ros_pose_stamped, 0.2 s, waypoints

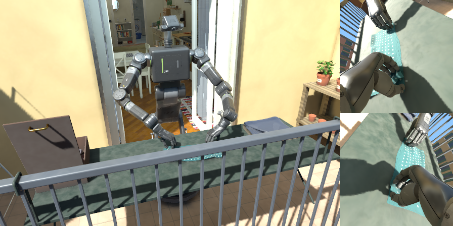R 478 -120 766, 0 0 -100, 23 97 0, 21, tips 16 33 124, 21 71 125, 4 66 125, -12 64 122, -28 66 110. L 512 168 766, 0 -1 -100, -10 100 -1, 40, tips 15 -19 124, 21 -73 125, 4 -74 125, -12 -74 122, -28 -76 109. Base. Camera 1791 -347 1623, -89 17 -42, 20 98 -4
right_pose: {position: {x: 0.4781, y: -0.1196, z: 0.7659}, orientation: {x: 0.115, y: 0.993, z: 0.000, w: 0.001}}
right_gripper: {position: 0.0207}
right_thumb: {thumb_x: 0.0156, thumb_y: 0.0327, thumb_z: 0.1236}
right_index: {index_x: 0.0209, index_y: 0.0708, index_z: 0.1248}
right_middle: {middle_x: 0.0043, middle_y: 0.0661, middle_z: 0.1251}
right_ring: {ring_x: -0.0123, ring_y: 0.0642, ring_z: 0.1215}
right_little: {little_x: -0.0277, little_y: 0.0663, little_z: 0.1095}
left_pose: {position: {x: 0.5121, y: 0.1681, z: 0.7657}, orientation: {x: -0.050, y: 0.999, z: -0.005, w: 0.000}}
left_gripper: {position: 0.0398}
left_thumb: {thumb_x: 0.0150, thumb_y: -0.0189, thumb_z: 0.1243}
left_index: {index_x: 0.0211, index_y: -0.0731, index_z: 0.1251}
left_middle: {middle_x: 0.0039, middle_y: -0.0744, middle_z: 0.1248}
left_ring: {ring_x: -0.0121, ring_y: -0.0738, ring_z: 0.1221}
left_little: {little_x: -0.0276, little_y: -0.0763, little_z: 0.1092}
base: {forward: 0.0000, left: 0.0000, turn_left: 0.000}

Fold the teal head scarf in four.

right_pose: {position: {x: 0.4779, y: -0.1198, z: 0.7668}, orientation: {x: 0.115, y: 0.993, z: -0.002, w: 0.000}}
right_gripper: {position: 0.0245}
right_thumb: {thumb_x: 0.0146, thumb_y: 0.0287, thumb_z: 0.1246}
right_index: {index_x: 0.0209, index_y: 0.0705, index_z: 0.1250}
right_middle: {middle_x: 0.0043, middle_y: 0.0664, middle_z: 0.1254}
right_ring: {ring_x: -0.0124, ring_y: 0.0648, ring_z: 0.1215}
right_little: {little_x: -0.0277, little_y: 0.0673, little_z: 0.1095}
left_pose: {position: {x: 0.5118, y: 0.1680, z: 0.7666}, orientation: {x: -0.045, y: 0.999, z: -0.001, w: -0.001}}
left_gripper: {position: 0.0371}
left_thumb: {thumb_x: 0.0150, thumb_y: -0.0229, thumb_z: 0.1243}
left_index: {index_x: 0.0201, index_y: -0.0731, index_z: 0.1251}
left_middle: {middle_x: 0.0039, middle_y: -0.0740, middle_z: 0.1248}
left_ring: {ring_x: -0.0121, ring_y: -0.0698, ring_z: 0.1221}
left_little: {little_x: -0.0276, little_y: -0.0713, little_z: 0.1093}
